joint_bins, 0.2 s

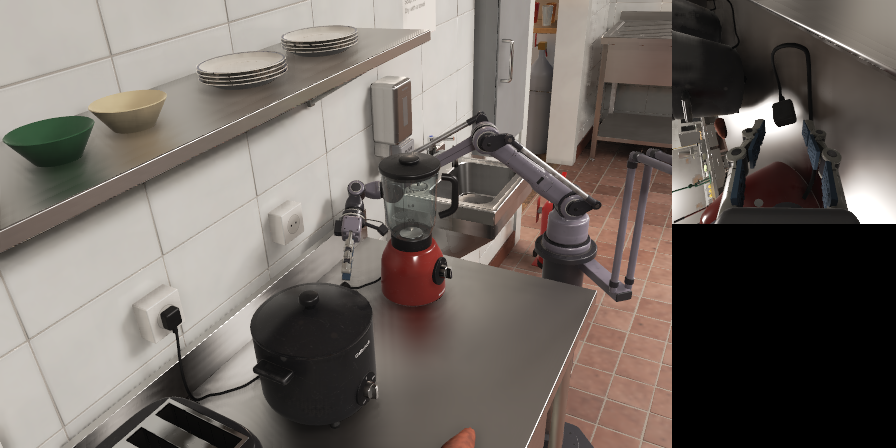R joints 15 50 118 51 82 -4, 651 14 960, 34 71 -62, -10 -63 -77, 50. Camera 887 1356 1820, -14 -87 -47, -97 21 -9

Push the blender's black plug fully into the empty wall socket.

124 124 120 112 124 155 120
